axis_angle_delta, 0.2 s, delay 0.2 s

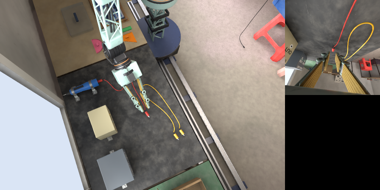R 748 -457 66, 75 11 -65, -15 99 0, 26. Camera 1005 -569 1045, -30 13 -94, 40 92 0

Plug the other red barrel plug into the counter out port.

position: 0.5 0.0 -0.6; rotation: 0.32 -0.65 0.69 0.8
